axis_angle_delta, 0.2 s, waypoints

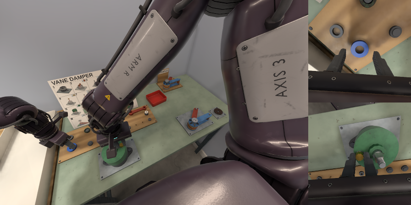R 351 19 120, 0 0 -100, 6 100 0, 16. L 503 272 44, 0 -1 -100, -70 -72 1, 57. Base. Camera 128 -32 572, 62 -30 -72, -44 -90 0

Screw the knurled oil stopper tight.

right position: 0.0 0.0 0.0; rotation: 0.00 0.00 -1.00 30.4; gripper: 0.0
left position: 0.0 -0.1 0.0; rotation: 0.49 -0.28 -0.82 0.4
base: -0.1 0.0 0.0
